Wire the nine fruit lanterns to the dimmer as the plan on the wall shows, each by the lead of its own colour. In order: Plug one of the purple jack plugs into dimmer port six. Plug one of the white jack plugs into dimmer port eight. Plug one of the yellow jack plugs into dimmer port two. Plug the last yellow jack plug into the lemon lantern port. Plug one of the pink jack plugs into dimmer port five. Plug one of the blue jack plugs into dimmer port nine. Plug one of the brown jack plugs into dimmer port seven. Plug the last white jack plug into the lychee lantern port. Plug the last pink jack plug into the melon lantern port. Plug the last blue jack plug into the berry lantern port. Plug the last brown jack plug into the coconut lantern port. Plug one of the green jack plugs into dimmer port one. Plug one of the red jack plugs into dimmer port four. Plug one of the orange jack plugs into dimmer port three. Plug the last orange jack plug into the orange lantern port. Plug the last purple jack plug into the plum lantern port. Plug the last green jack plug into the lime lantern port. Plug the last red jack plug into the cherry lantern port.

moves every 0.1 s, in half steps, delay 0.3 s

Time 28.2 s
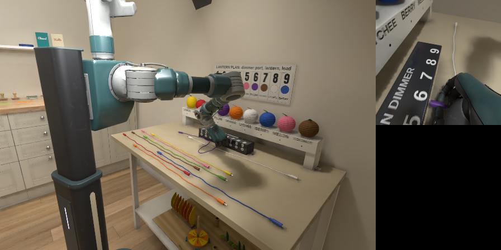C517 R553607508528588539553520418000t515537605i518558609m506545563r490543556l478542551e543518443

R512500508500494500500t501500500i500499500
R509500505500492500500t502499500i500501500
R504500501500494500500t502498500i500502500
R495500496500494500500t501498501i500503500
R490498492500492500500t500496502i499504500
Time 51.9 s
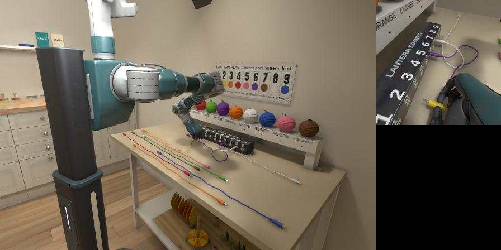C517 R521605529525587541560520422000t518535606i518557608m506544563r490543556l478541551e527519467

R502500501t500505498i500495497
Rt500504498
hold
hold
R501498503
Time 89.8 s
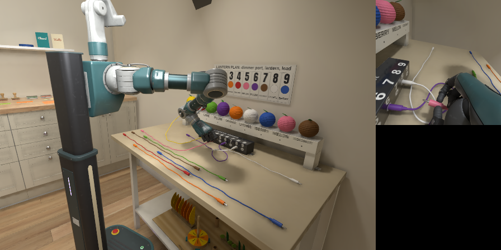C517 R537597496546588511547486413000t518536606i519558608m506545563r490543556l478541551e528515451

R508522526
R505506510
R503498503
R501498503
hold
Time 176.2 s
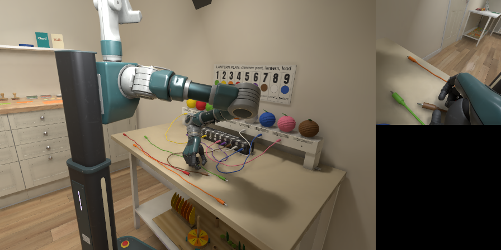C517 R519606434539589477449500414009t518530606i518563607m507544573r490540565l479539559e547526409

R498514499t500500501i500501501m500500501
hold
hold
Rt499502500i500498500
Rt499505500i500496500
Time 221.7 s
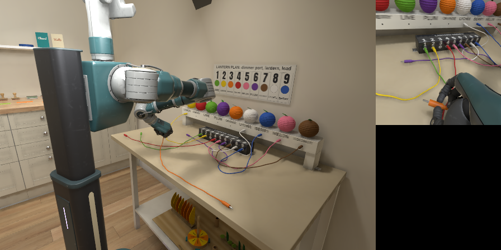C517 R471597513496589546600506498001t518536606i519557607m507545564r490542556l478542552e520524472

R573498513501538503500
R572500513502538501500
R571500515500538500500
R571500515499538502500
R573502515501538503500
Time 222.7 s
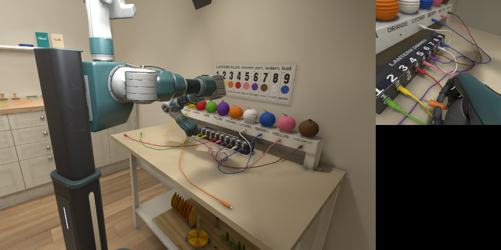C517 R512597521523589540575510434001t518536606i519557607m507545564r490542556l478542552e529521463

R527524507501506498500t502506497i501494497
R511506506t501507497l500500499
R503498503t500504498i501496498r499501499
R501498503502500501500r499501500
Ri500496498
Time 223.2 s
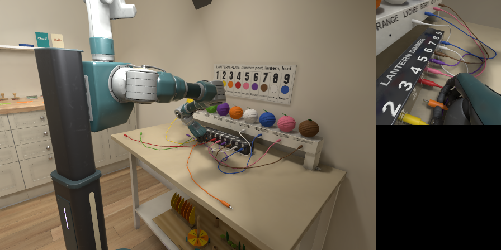C517 R528608524530589535562510422000t518536606i519557607m507545563r490542556l478542552e529527462

Rl500500501
Rm500500501
hold
hold
hold
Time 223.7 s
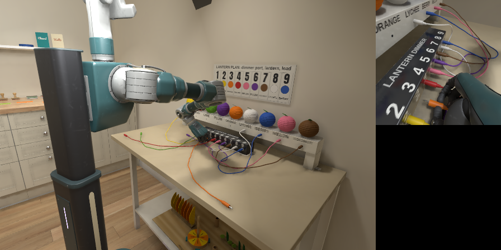C517 R529608525530589536562511422001t518536606i518557607m507545563r490543556l478542551e529527462

R502498501
R506496502
R505496504
R505498504
R503498503
R503498503
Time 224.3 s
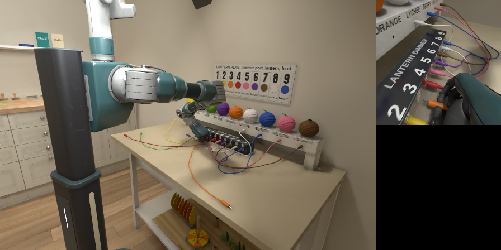C517 R530607526530589536562511422001t518536606i518557607m507545564r489543556l478542552e529527462

R506498506t500505498i501495498l501500500
R506500506i501496498m500500499
R503500503i501495498
R500500500500500500500i501496498
R500500500i501495498
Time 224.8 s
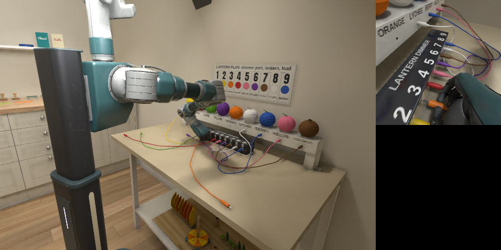C517 R532607527530589536562510422000t517536606i518557608m507545564r489543556l478542551e529527462

Rt501506497i501494497
Rt501509495i501492495
R500500500t502516491i503486491m500499501r500499501
R501500503t504523485i505480485r500499500
R503502503500504500500i505479485
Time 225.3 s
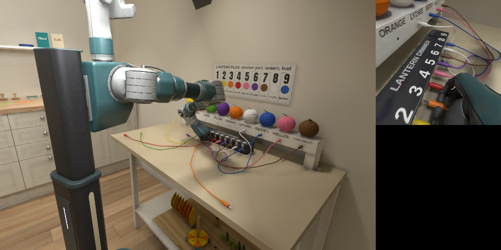C517 R532607527530589535562510422000t517536606i519557608m507545563r489543556l478542551e529527462

R503504503500508500500i505479484m500501499r500500499
R505504504500508500500r500501499
R510506508500510500500
R515506513500510500500
R519508519500510500500
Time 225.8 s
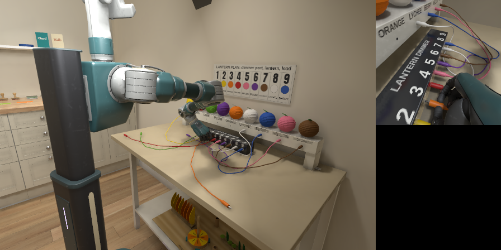C517 R532607528531589534559510420000t517537606i518557608m507545563r490543556l478542551e528528463

R524508523500508500500
R526508523501506498500
R527510521
R518508514t505517490i504482489
R517502512498498499500t502506498i501493497
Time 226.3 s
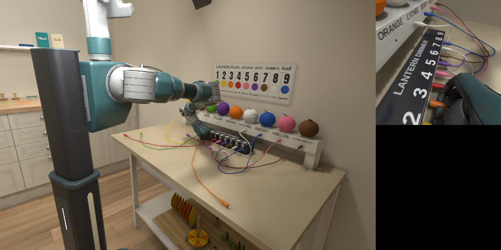C517 R534607529533589532554511416000t515537605i518558608m507545563r490543556l478542551e526529465

R514494509498494499500t501499500i500499500
R511494506501492498500t502498500i500501500
R504496501501492498500t502497500i500502499
R495498496500492500500t500497500i500503499
R494498494500492500500t500495501i500504499
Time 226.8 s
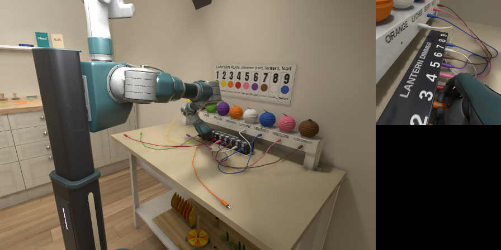C517 R536606531532589533555511417000t514537605i518558609m507545563r490543556l478542551e526528465

R494498492500494500500t499495500i499504499
Ri499505500
R497500497t499498500
Rt500501500
R497498497i499505501
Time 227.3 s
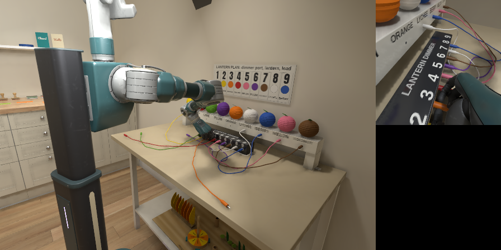C517 R535606531531589535560510421007t515531605i518560607m507545563r490543556l478542551e528527464

R496486492i499505502
R495468490
R490446484
R486432479500504500500t501500501i500498500m500499504r500498503l500499502
R489440456500512500500t502500501i501497499m500498507r500499503l501497503
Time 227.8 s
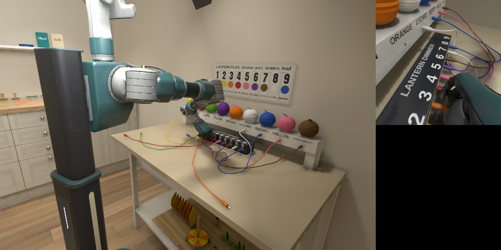C517 R535604530531589534560510421009t515532605i517565608m507545563r490543556l478542551e528526463

R491456436498522499500t502495501i500501499m500498507r500498506l501498505
R494476416498530499500m500500506r500499504l500499503
R495492406498534499500m500500505r500500504l500500502
R497502400496536499500i500502500r500500502l500500502
R495502399496538499500t500499500i500501500r500500502
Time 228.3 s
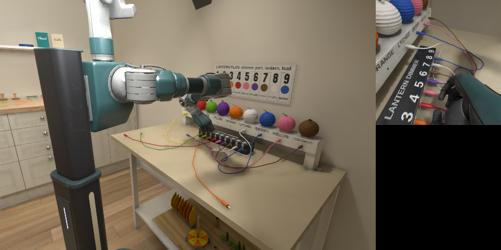C517 R533590519534589531551510415010t517529606i518565608m507543570r490541561l479539556e534519457

R495502399496540499500r500500502l501500502
R497502400496538499500l501500502
R497502398498538499500r500499501
R497502398497538501500r500499501
R497500400496538501500
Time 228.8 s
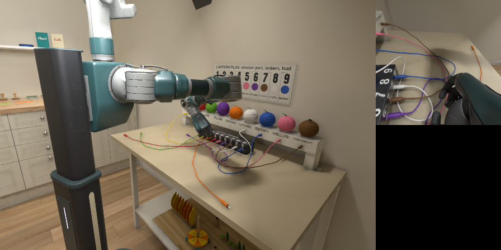C517 R533590492543589516520508402014t517527606i517568608m507543574r490541565l479539559e542520444

R497500400496538501500
R497502400496538501500
R499502401497538501500
R499500401498538499500
R497500400497538501500e510440432
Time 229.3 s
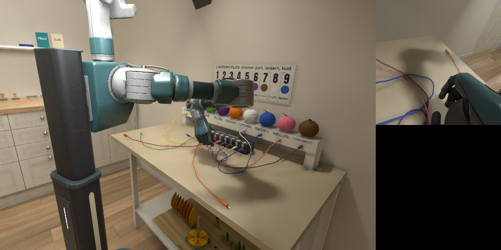C517 R533590464545589499486505401014t517526606i517568608m507543574r490540566l479539560e548523426

R497500400497536501500
R499498401497538501500
R498500396497538503500
R499500399497538501500
R499506401496538501500
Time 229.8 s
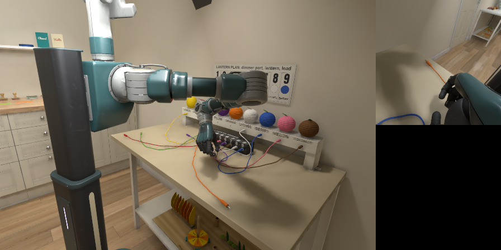C517 R533590437542589482454504411014t517526606i517568608m507543574r490540566l479539560e550516405

R498514403497536501500
R497528406497534501500
R497540413497532501500
R498544428497526501500
R499538445499520502500
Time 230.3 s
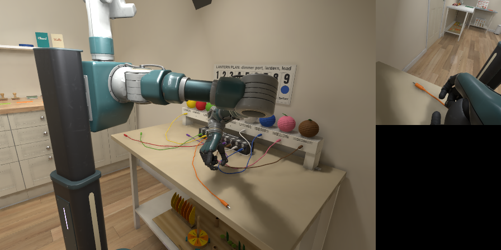C517 R533592410531589468427501432014t517526606i517568608m507543574r490540566l479539560e544517376

R499522470500512500500
hold
hold
hold
hold
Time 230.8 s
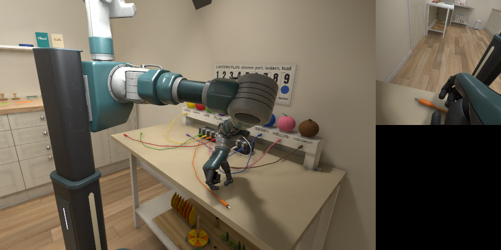C517 R532601395524589461415500447014t517526606i517568608m507543574r490540566l479539560e538517362

R500514481t500502500i500497500
R500528462500502500500i500498499
R499538458t501505499i501495498m500500498r500500498l500500498
R500538468t501500500i500499500m499500500r501500500l500501500
R499534483t500502499i500497499m500500499r500500499l500500499
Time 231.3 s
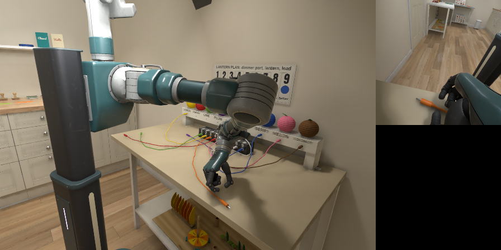C517 R533603393524589461415499447012t517527606i517566608m507543574r490540566l479539560e537517362

R499526496t500499501i500501501m500500501r500500501l500500501
R498514499t500501500i500498500
Rt500500501i500501501
R498502499
Rt499502501i500498501
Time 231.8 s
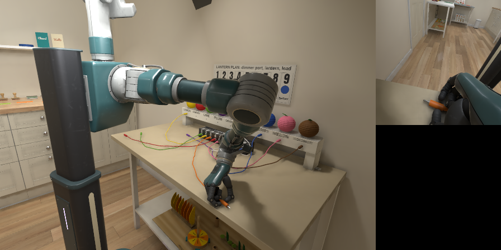C517 R533612387524589461415499448008t518530606i518563607m506543574r490540566l479539559e537517362

Rt499505501i500496501
hold
Ri500495500
R498504499i500495500
Rt499502500i500497500
Rt500500499i501498499r500500499
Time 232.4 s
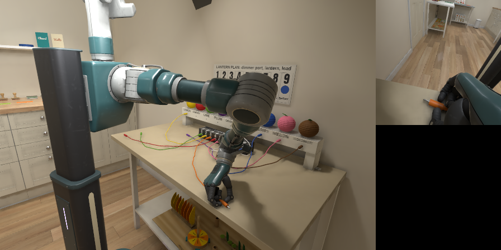C517 R533612387523589461415499448003t518534606i518560608m506543574r490540566l479539560e537517362

Rt500504497i501495497m500500497r500500497l500500497
Rt500507496i501493496l501500497
Rm500500497r500500497
Rt500508497i501492497m500500497r500500497l501501498
Rm500500497r500500497l501500498
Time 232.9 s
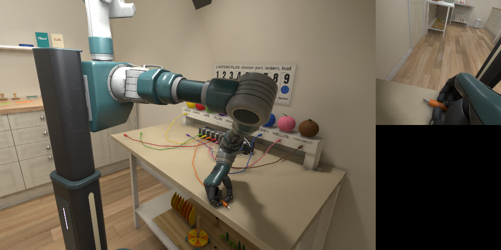C517 R533612387523589461415499448000t519535605i519557607m507543572r490540564l478539558e537517362

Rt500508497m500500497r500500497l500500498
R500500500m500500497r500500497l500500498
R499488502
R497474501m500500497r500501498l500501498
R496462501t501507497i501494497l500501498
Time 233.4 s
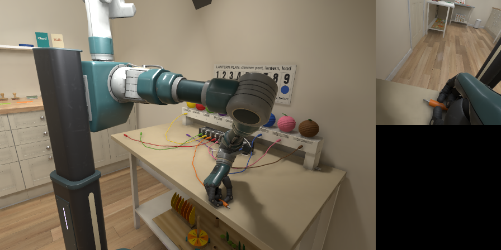C517 R533612387523589461415499448000t518535605i519556607m507543568r490540560l479539555e537517362

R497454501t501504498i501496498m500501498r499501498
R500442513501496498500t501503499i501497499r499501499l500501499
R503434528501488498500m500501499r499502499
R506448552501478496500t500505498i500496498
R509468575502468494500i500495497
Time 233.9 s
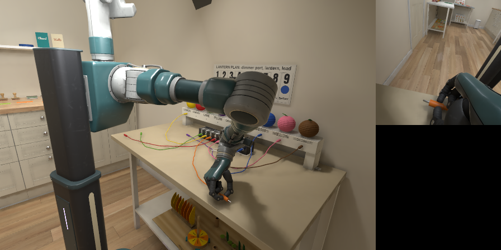C517 R533603387523589461415500448000t518535606i519556607m507544564r490541557l479541552e533516356

R511480588504464495500i500496498
R513482590504462495500t500504498
R511482588504462495500i501497498
R511482588506462496500
R511482588506462496500
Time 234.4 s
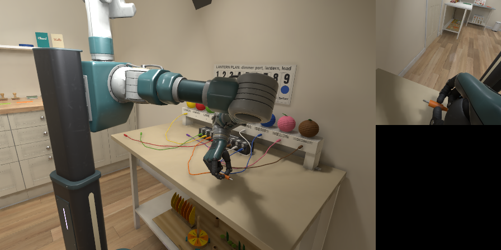C517 R536593403534589470428504431001t518535606i518557608m507545563r490543556l478541551e539517365

R511480588506462496500e523496571
R512480586508462496500e517492564
R512480586508462496500e514490561
R512482586507462498500
R513484590507460498500
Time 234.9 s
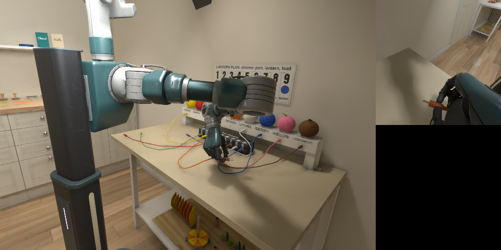C517 R540589427545589488457509410001t518535606i519557608m507545563r490543556l478541551e547518385

R513486595507460498500e507486561
R512486599506462500500e502476566
R515488604508464501500t501504499i500496498e500478565
R516492606508464501500
R516496606506466500500
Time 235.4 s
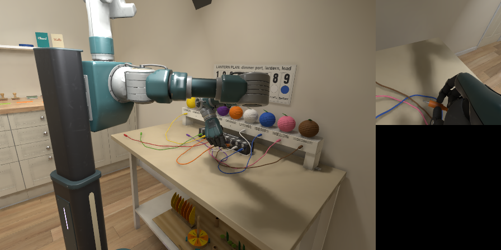C517 R544584452546588510491516402001t518535606i519557608m507545563r490543556l478541551e550516402

R516500606506466500500t501505497i501495497
R516500606508466501500t501506497i501494497
R516498606508466501500i502493496
R515498608506468502500t501507496i502492495e486494556
R517500609506468502500t501508496i502491495e481494557
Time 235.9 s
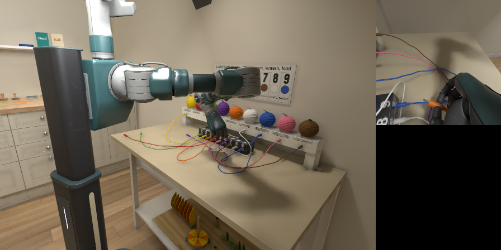C517 R549583482539587529523521405001t518535606i518557608m507545563r490543556l478541551e549512420

R520508605506468502500e482508555
R521516597506470502500t501509496e484524548
R520522580506476502500i500491495e484522541
R516526562504482501500
R511516537
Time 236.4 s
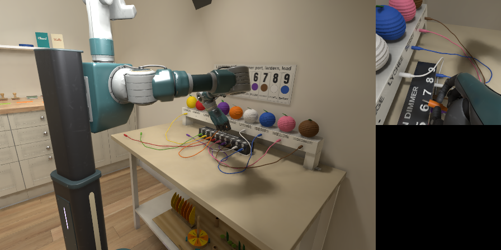C517 R554584511527586543549526417001t519535606i520557608m507545563r490543556l478541551e545512436

R508504515
R504500501502500501500t501508496i502492496r500501499
R502498501t500505497i501495497
Rt500504498i501496498
hold
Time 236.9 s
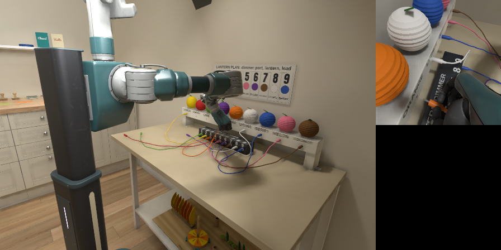C517 R558589526519586548559529425000t519535606i518557608m507545563r490543556l478541551e542516444

Rr500500501
hold
hold
hold
hold
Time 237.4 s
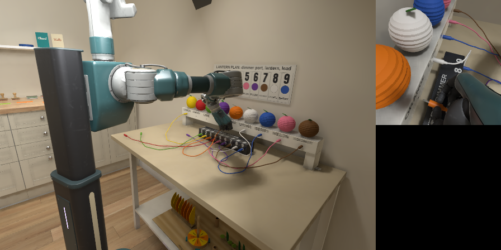C517 R558589526519585549559529425001t519535606i519557608m507545563r490543556l478542551e542516444

R497498497
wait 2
R498498499
hold
R499498502
R503498503
R506498506
R506498506
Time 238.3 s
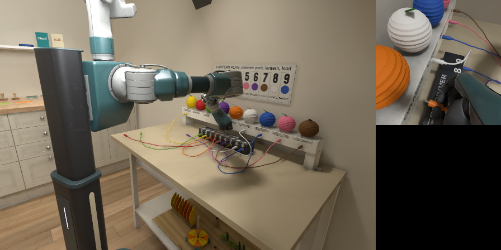C517 R559588526519585549559529425001t519535606i519557608m507545563r490543557l478542551e542516444

R506498506
R506498506
hold
hold
R500498500
